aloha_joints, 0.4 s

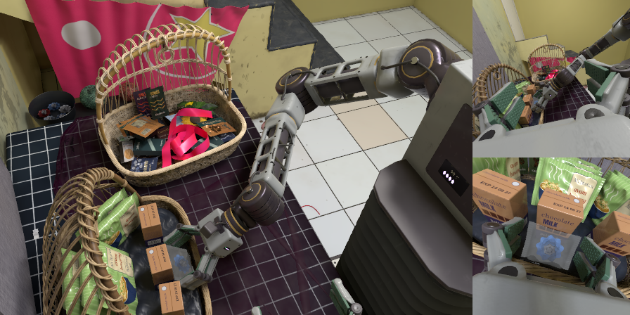R joints 33 47 -55 116 5 -63 66, 637 -170 93, 83 4 -56, 2 -100 -4, 99. L joints 24 23 -7 110 -72 82 -44, 513 78 350, -5 -100 -7, -99 5 11, 112. Torso joints 268. Camera 709 274 953, -26 -61 -75, -94 35 4
[0.423, 0.395, -0.114, 1.916, -1.249, 1.427, -0.759, 1.00, 0.573, 0.816, -0.964, 2.021, 0.084, -1.101, 1.151, 0.88, 0.268]

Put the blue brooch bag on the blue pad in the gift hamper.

[0.422, 0.395, -0.114, 1.916, -1.249, 1.426, -0.759, 1.00, 0.573, 0.863, -0.939, 2.129, 0.149, -1.182, 1.132, 0.88, 0.268]
